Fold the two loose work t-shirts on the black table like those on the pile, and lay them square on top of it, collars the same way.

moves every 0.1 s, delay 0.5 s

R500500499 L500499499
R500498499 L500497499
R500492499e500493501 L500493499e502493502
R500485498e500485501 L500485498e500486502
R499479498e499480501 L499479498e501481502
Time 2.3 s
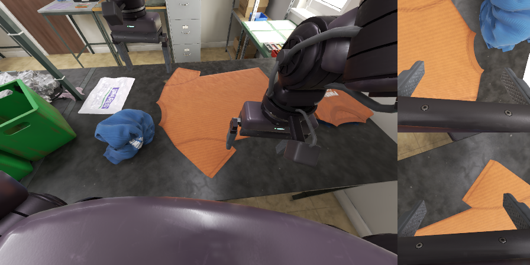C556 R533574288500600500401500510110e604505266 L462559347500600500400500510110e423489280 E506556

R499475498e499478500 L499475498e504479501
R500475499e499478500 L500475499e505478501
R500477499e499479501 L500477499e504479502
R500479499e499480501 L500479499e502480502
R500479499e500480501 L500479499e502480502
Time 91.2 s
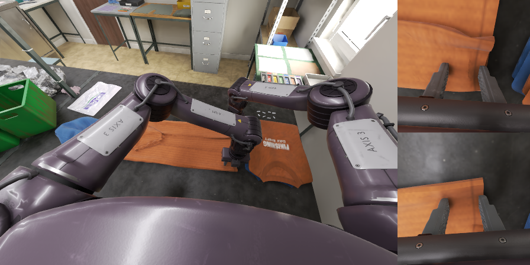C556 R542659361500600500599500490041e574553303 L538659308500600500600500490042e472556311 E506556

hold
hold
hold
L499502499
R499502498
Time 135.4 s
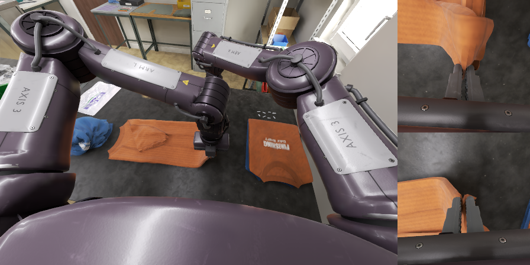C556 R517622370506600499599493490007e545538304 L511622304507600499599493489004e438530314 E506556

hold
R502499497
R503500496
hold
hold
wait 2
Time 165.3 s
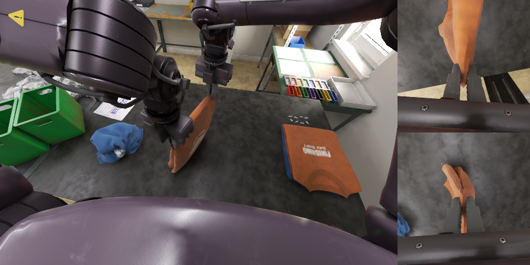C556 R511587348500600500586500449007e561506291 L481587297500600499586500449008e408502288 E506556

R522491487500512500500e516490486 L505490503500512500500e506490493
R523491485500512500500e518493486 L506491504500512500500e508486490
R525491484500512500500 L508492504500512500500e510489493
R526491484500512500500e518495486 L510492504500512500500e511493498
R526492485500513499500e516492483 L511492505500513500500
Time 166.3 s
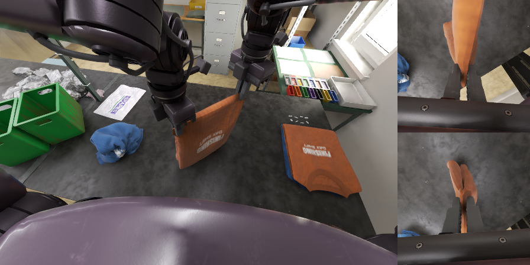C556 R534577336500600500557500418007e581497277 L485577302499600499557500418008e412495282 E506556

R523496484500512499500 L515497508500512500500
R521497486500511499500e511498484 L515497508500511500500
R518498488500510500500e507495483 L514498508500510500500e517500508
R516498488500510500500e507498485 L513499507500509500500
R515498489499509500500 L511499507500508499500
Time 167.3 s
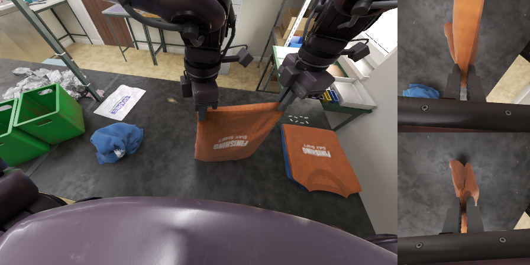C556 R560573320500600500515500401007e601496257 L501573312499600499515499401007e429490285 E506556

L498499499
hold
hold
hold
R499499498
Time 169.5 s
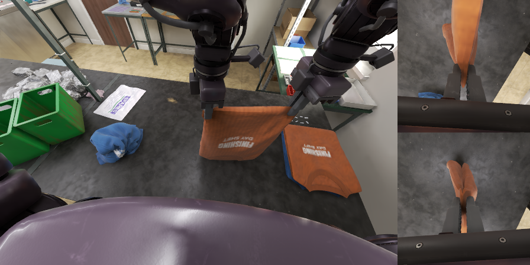C556 R565573315500600499505499400007e605498253 L505573312500600499505499400007e433490286 E506556

R500499482e501498492 L499499481
R499499482498500499500e501499491 L499499481498500499500
R500499481498500499500e501499491 L500499480498500499500
R500499481498500500500e501499490 L500499481498499500500
R500499482498500500500e501498490 L500500481498500500500
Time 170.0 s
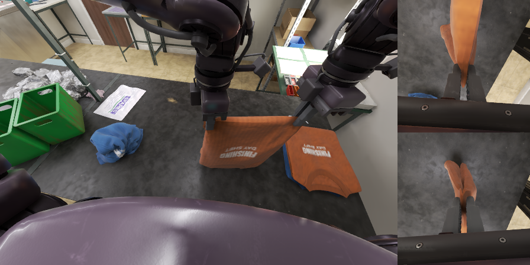C556 R565573305500600495505495400007e609500247 L506573302500600495505495400007e431491287 E506556

R500500483498500500500e500498491 L500500482498500500500
R499500486498500500500e499499494 L500499485498500500500
R498500490 L499499489
hold
R498499498499500500500
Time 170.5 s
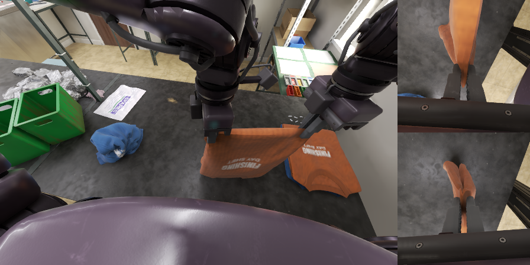C556 R566573296501600492505492400007e610500242 L507573293501600492506492401007e430492287 E506556

L499500499
hold
hold
hold
hold
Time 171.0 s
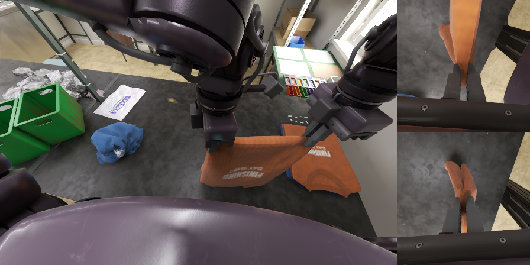C556 R566573291500600490506490401007e611500238 L507573288501599490506490401007e429492288 E506556

B500497498
B501490495
B502481491
R503500499500501500500 B503473488
B504465484
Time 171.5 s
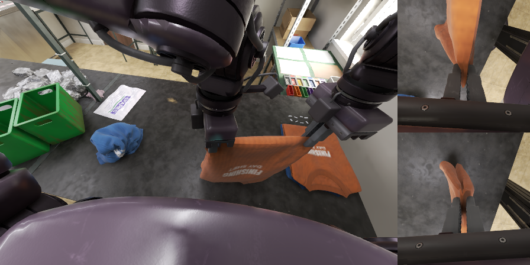C556 R566573291500599489506489401007e611500238 L507573287501599490506490401007e429492288 E506556

B505458480
B505452477
B505448475
B506445474
B506444473
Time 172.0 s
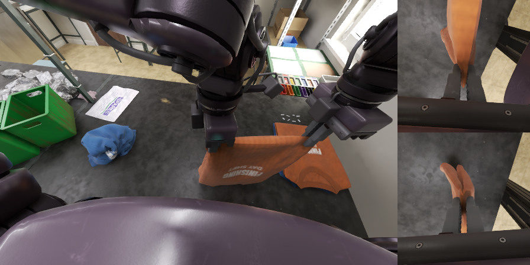C556 R566573291501599489505489401007e610500239 L508573288501599490506490401007e428492287 E506556

B506443473
B505444474
B505446475
R498499498 B505450476
B505455478
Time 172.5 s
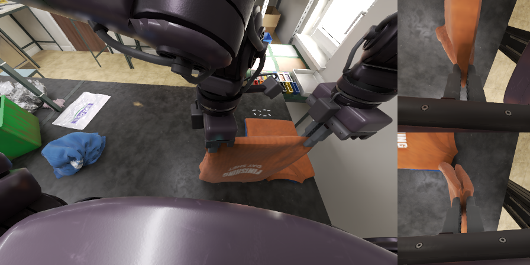C556 R566573291501599489505489401007e607500240 L507573287501599490506490401007e425492287 E506556

B504461481
B504468485
B503476489
B502485493
B501493497
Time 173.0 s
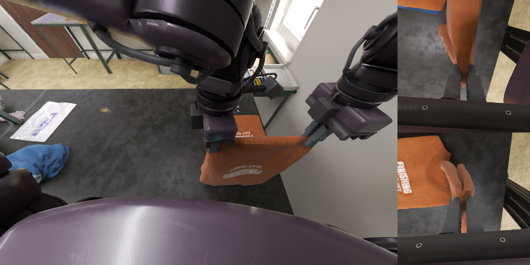C556 R565573291500599490505490401007e607500239 L507573287500599490506490401007e425492287 E506556

hold
hold
L499499499
hold
hold
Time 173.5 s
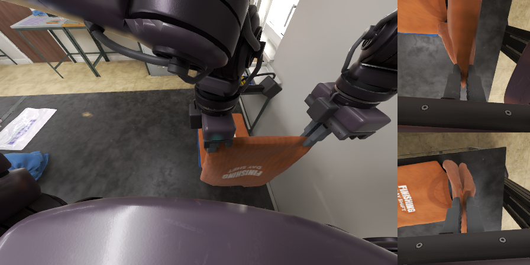C556 R565573291500599489505489401007e608500239 L506573287500599490506490401007e427492287 E506556

hold
hold
hold
hold
hold
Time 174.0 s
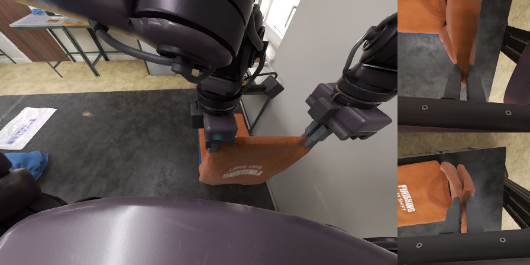C556 R566573291501599489505489401007e611500239 L507573288501599490506490401007e430492288 E506556

hold
hold
hold
hold
hold
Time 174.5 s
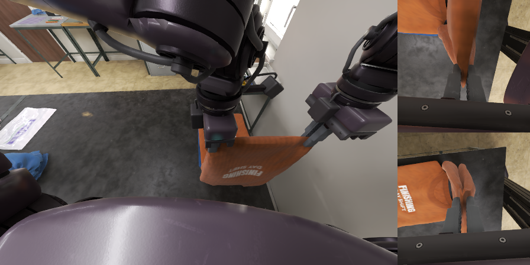C556 R566573291501599489505489401007e611500239 L507573288501599490506490401007e429492288 E506556

hold
hold
hold
hold
hold
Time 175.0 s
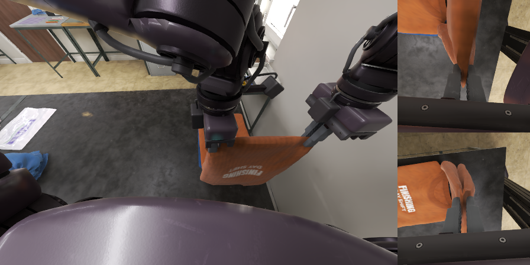C556 R566573291501599489505489401007e611500239 L507573288501599490506490401007e429492288 E506556

hold
hold
hold
hold
R500501502 L498502502
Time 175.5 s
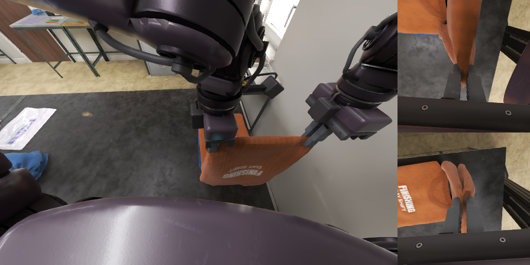C556 R566573291501599489505489401007e611500239 L507573288501599490506490401007e429492288 E506556

R500504506501499500500 L497506506501499500500
R499507509 L498508509
R498508512502500500500 L498509511501500500500
R498511514502500500500 L498511514502500500500
R498512516502500500500 L497513516502500500500
R498513517 L497513518
R497515518501500500500 L498514518501500500500
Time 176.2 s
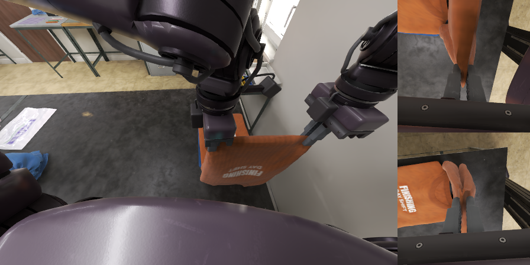C556 R566574293501599490506490401007e611500240 L507574289501600490506490401007e429493288 E506556

R498515519502500500500 L498515518
R498515518e499507521 L498515518502500500500
R498515518e498508522 L498516518
R498515517 L498516518
R498515517 L497515518
